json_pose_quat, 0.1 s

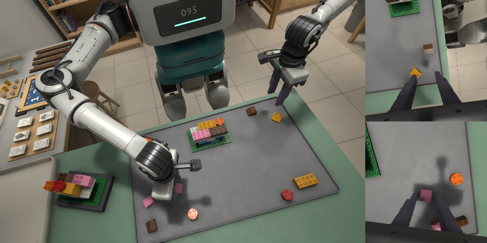R 547 -181 831, 0 0 -100, 95 -32 0, 47. L 339 247 882, 0 0 -100, -100 -1 0, 47. Base. Camera 718 -96 1470, -54 -1 -84, 21 97 -15
{"right": {"position": [0.547, -0.181, 0.831], "rotation": [0.001, -0.814, -0.581, 0.001], "gripper": 0.047}, "left": {"position": [0.339, 0.247, 0.882], "rotation": [0.000, -0.710, 0.704, 0.001], "gripper": 0.047}, "base": [0.000, 0.000, 0.000]}

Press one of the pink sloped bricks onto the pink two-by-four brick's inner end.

{"right": {"position": [0.547, -0.181, 0.824], "rotation": [0.000, -0.814, -0.581, 0.000]}, "left": {"position": [0.340, 0.246, 0.882]}}
